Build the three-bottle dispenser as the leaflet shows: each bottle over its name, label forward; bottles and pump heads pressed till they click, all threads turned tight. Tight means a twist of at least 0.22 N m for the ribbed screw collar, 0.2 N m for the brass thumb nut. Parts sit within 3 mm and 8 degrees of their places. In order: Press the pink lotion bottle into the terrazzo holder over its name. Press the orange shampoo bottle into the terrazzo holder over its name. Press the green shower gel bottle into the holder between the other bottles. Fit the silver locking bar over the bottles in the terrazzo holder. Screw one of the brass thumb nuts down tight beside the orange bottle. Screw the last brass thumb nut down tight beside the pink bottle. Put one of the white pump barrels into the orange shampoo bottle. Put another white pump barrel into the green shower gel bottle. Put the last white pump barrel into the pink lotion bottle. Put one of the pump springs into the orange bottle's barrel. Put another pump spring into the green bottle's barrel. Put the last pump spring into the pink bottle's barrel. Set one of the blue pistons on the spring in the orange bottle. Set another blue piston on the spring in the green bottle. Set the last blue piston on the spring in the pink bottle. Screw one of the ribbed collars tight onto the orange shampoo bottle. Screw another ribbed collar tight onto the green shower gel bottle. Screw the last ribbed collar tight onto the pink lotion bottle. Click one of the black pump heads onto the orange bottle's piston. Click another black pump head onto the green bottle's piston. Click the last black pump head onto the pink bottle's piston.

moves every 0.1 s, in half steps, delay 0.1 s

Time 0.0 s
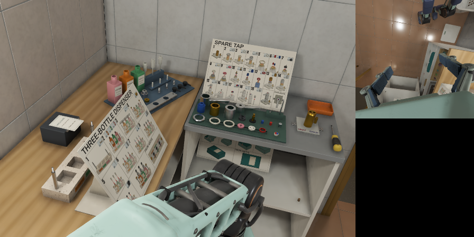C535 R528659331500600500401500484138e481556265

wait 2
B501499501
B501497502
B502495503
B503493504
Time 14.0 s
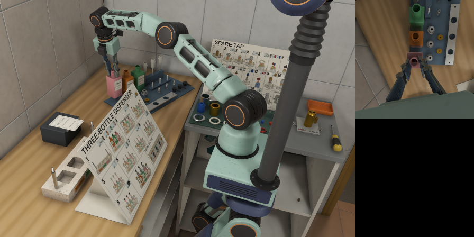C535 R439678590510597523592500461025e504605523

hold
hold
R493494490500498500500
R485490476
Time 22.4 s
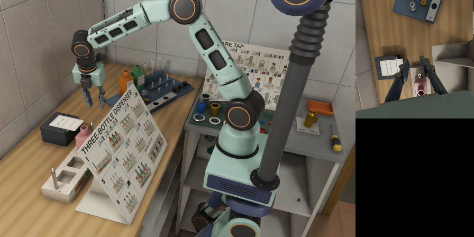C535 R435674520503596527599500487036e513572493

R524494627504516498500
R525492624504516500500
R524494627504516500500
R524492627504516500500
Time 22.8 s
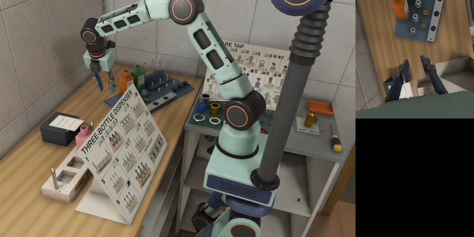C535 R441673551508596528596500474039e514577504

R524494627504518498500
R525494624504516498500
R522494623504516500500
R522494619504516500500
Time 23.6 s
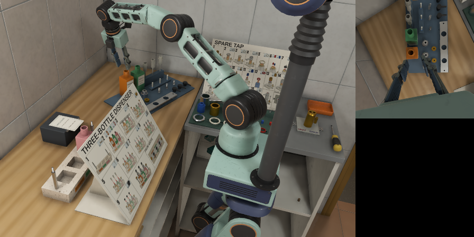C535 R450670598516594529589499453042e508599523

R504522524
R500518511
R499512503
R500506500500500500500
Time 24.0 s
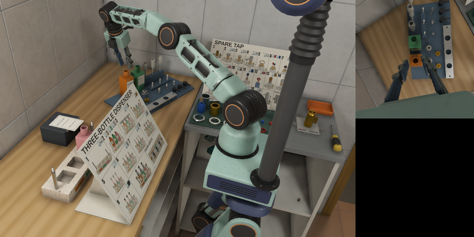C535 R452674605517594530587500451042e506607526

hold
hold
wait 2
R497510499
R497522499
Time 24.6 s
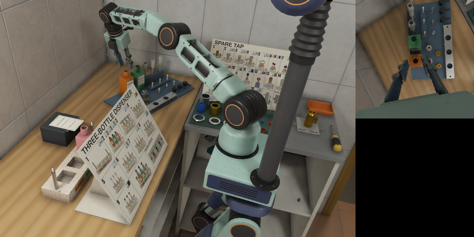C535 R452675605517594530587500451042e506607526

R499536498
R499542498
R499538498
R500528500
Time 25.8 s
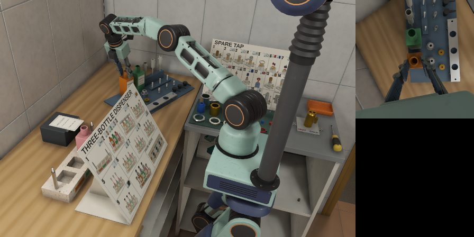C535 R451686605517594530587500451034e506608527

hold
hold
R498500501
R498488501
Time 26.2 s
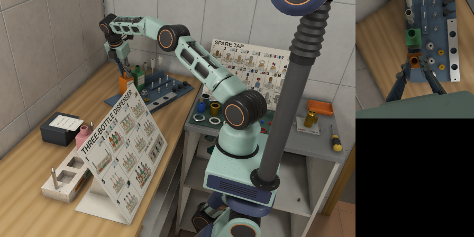C535 R451686605517594530587500451026e506609527

R500474500
R500462500
R500462500
R500472500
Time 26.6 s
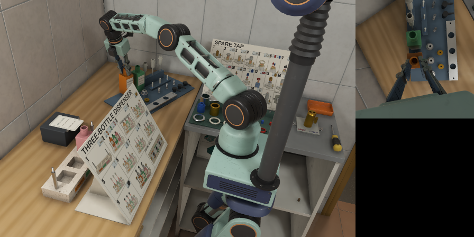C535 R451681605517594530587500451025e506607527

R500486500
R500494500
hold
hold
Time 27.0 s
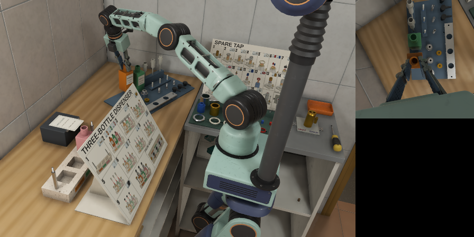C535 R451677605517594530587500451025e506607526

R499486498
R495470493
R483454470500498500500
R468446446500496500500
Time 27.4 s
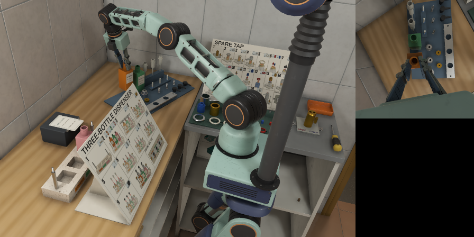C535 R451674604517594530587500451025e506606526

R457448419501494497500
R451458399499492498500
R449466389500492500500
R451472386500492500500
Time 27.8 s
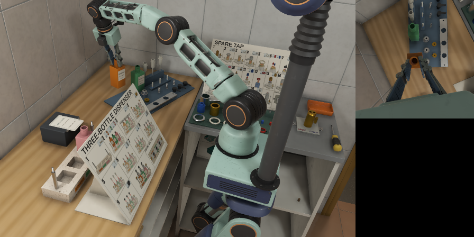C535 R440663585516594531590500456025e503594513

R452480381497490499500e497466451
R453486381497490499500
R456492382498490501500
R457496379500490500500
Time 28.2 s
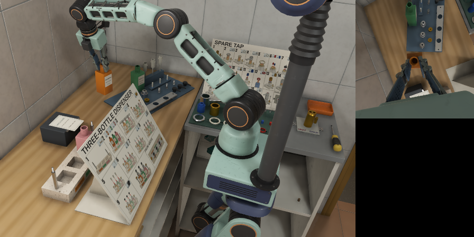C535 R431659562514594532592500462025e502588505

R458498381499490498500
R460498380497488499500
R459500378498488501500
R461498378500490500500
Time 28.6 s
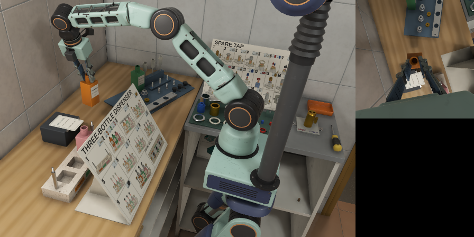C535 R421658532511594533596499471025e499584491

R460500380500490500500
R459502378498488501500
R463502379498488501500
R467504377500490500500
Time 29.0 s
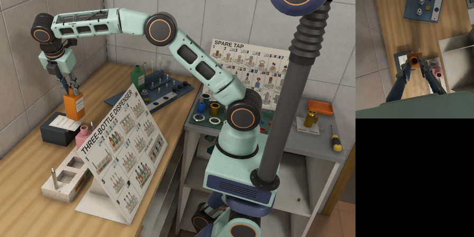C535 R412658506508594534598499479025e494587479

R475510376500490500500
R486514375500490500500
R502520377500490500500
R515526378498492501500
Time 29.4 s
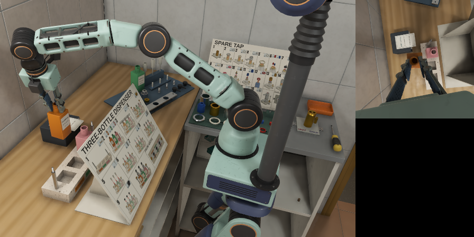C535 R408661478505594535599499486025e491589467

R531532389497494499500e513484469
R541534407497494499500e514482477
R539534429
R533532449
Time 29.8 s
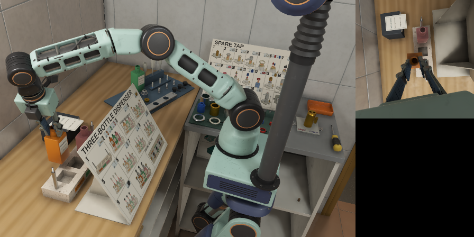C535 R413667458504594535600499491025e493587461

R522532471
R513530486
R504520494500498500500
R501512497
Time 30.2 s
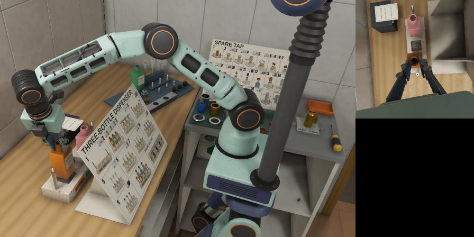C535 R419674450504594534600499491025e494585459

R500504500500500500500
hold
hold
R500500500
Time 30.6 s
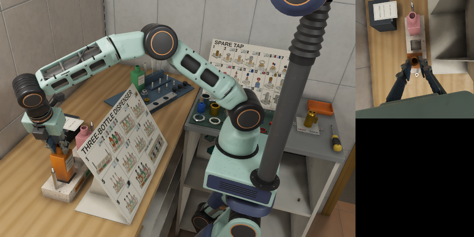C535 R419676450504594534600499492025e494585459

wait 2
R500502500
R502504499
R503506501
R500508500
R500510500
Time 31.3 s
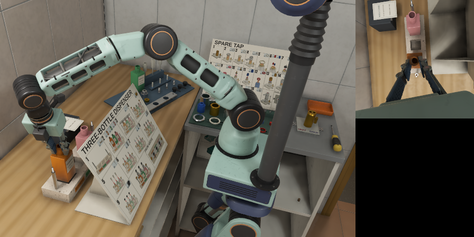C535 R419677450503594534600499492025e494586459

R500510500
R500506500
hold
hold
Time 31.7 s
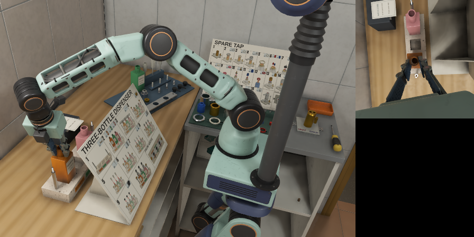C535 R419678450504594534600499492025e493586459

hold
R500506500
R500514500
R500522500
R500524500
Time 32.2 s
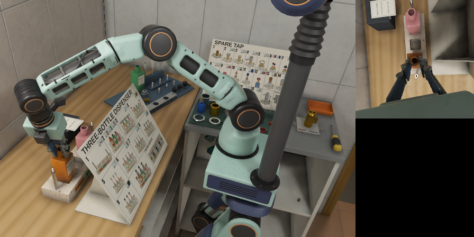C535 R419681450504594534600499492025e493587459

R500524500
R500522500
R500520500
R500526500
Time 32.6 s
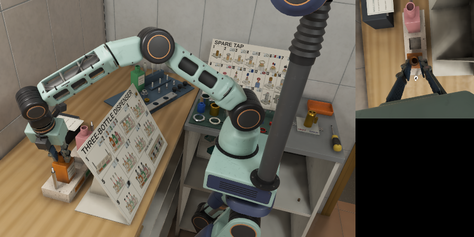C535 R419685450504594534600499492025e492588458

R500532500
R500534500
R500534500497500499500
hold
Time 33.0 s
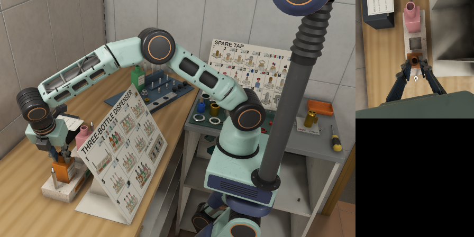C535 R419685450503594535600500492026e492589458

R500530500
R500524500
R500514500
R500504500
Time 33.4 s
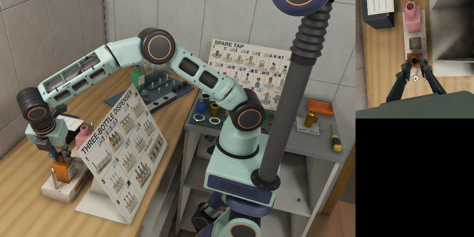C535 R419685450503594535600500492025e492588458

R500498500
R500494500
hold
R500492500
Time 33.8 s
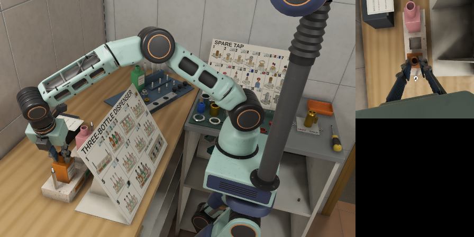C535 R419685450503594534600500492025e492588459

hold
hold
R500496500
R500498500500500500510
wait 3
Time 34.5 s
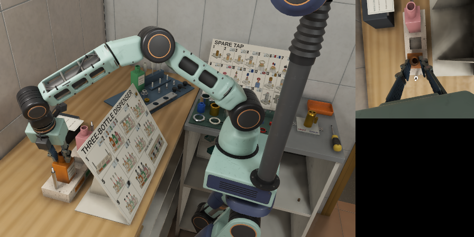C535 R419684450503594534600500493034e492588459

hold
hold
hold
R500488500
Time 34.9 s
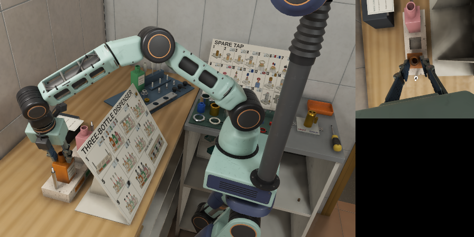C535 R419685450503594534600500492036e492588459

R501472502
R504460514500502500500
R508460529
R515474561500504500500
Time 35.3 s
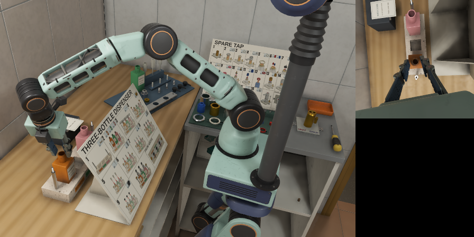C535 R420678452503594534600500492036e494586459

R523488590500506500500
R528494612500508500500
R531494619499508498500
R532494621499508498500
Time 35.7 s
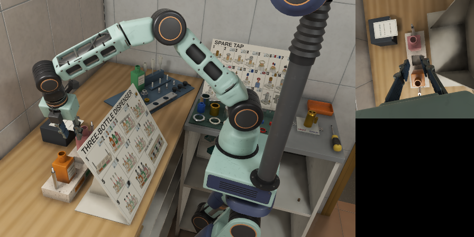C535 R425675472505594534599500487036e500578468

R533496623502508499503
R533496623502508499500
R533494623500508500500
R534494625500508500500
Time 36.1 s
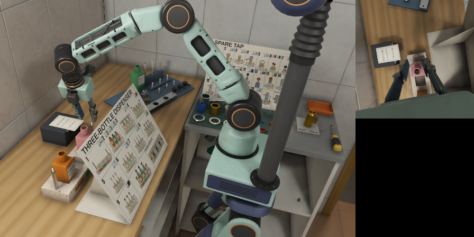C535 R432674499507594533598499481039e507573479

R533494623500508500500
R532496621502508499500
R530496622502508499500
R532494621502508499500
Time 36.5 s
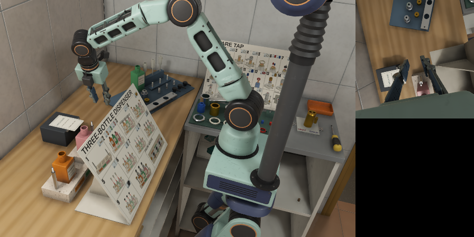C535 R440673526509594533597499475039e512571488

R533494623500508500500e515508550
R531496624501508502500e512514554
R531496624503508501500
R533494623502508499500
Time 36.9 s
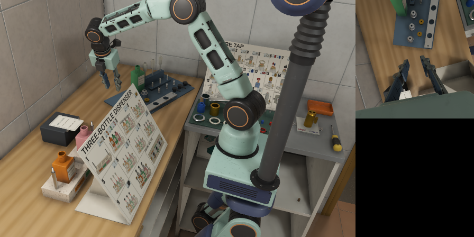C535 R447672553511594532595499469039e515573499

R533496623500508500503
R533496623501508502500
R532496621503508501500
R532494621502508499500
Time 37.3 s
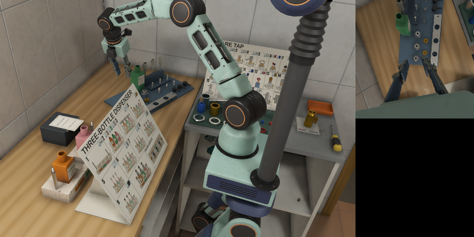C535 R454671580513594531593499463042e515580511

R533496623502508499500
R530496617503508501500
R527498604503506501500
R521500585503506501500
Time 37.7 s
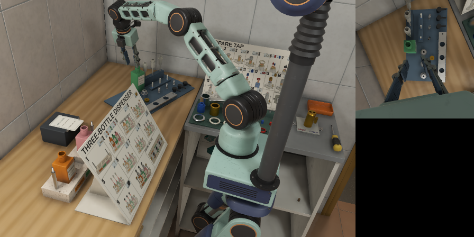C535 R461670606515594530591499458042e514592524

R516506567
R510514544502502499500
R506522524
R502520510
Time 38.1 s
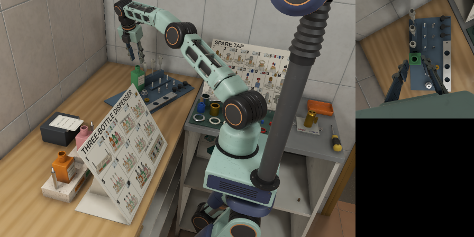C535 R464673619516594530590499455042e512609532

R500512504
hold
hold
hold
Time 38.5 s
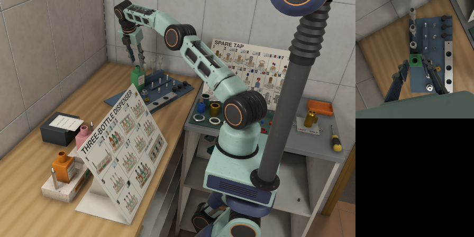C535 R464675619516594530590499455042e512610533

hold
hold
R500510500
R498522501
R498536501501502502500
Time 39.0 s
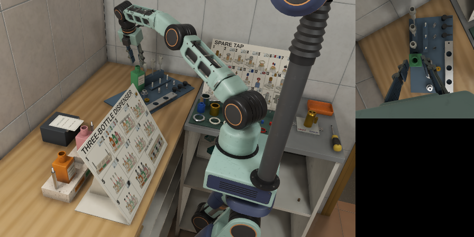C535 R464676619516594530590499455042e512609533

R498542501
R500536500
R500526500
R500516500
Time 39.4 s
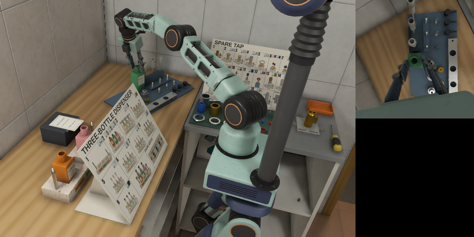C535 R464684619516594531589500455042e512610533

R500510500
hold
hold
R500500500500500500475
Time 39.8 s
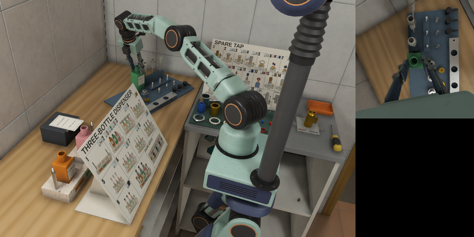C535 R464686619515594531589500455042e512611533

hold
hold
hold
hold
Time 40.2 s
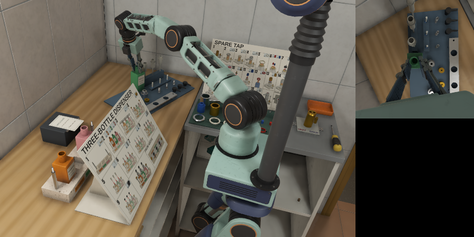C535 R464686619516594531589500455026e512611533

hold
R500498500
R500486500
R500472500
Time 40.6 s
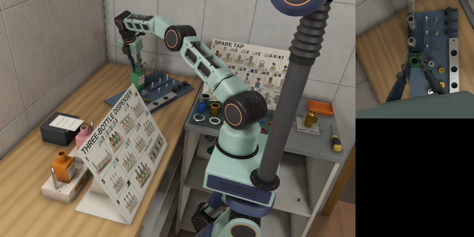C535 R464686619516594531589500455025e512611533

R500462500
R500466500
R498476501
R500486500
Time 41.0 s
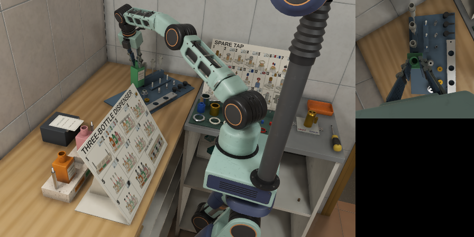C535 R464678619515594531589500455025e512610533

R500494500
hold
hold
R497492488500498500500
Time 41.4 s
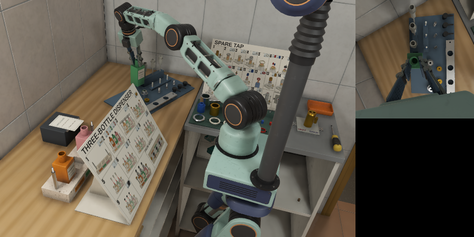C535 R464677619515594531589500455025e512609533

R493484473
R487468449500496500500
R480458428
R475448406500494500500
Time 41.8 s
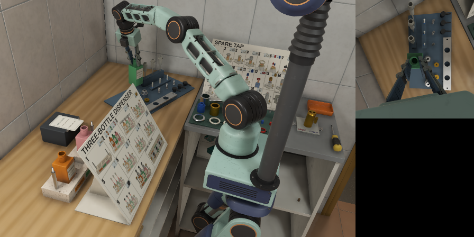C535 R461671609515594531590500457025e513597526

R473446392499492498500
R471448386497492499500
R468452385497492499500
R470456384497490499500e514448446
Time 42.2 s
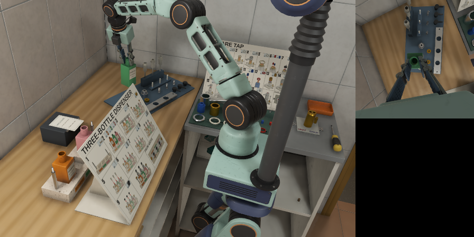C535 R456661588513594532593500462025e516583515

R470460384497490499500e516454450
R469464381497490499500e510462448
R469470381499490498500
R468472379499490498500
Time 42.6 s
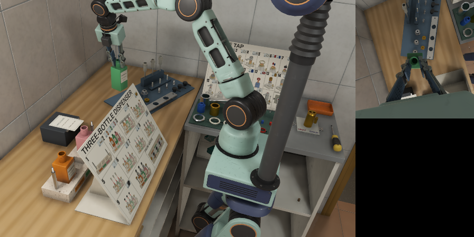C535 R449653562511594533595500470025e519572503

R468474379498488501500
R468474379498488501500
R469476381499488498500
R466476380499488498500
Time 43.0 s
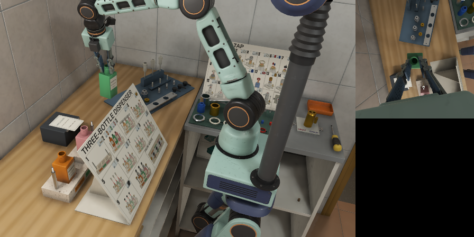C535 R441647533507594534598500479025e520566489

R468476379497488499500
R469478381498490501500
R468480379500490500500
R468486379500488500500
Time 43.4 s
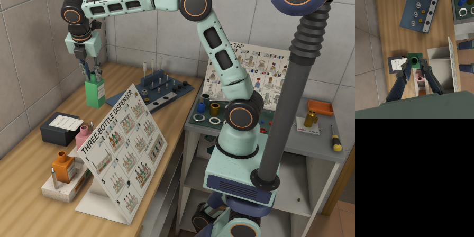C535 R434642506505594535599500488025e518565481

R468492379497490499500
R470504383497492499500
R469518387500492500500
R476548408500494500500
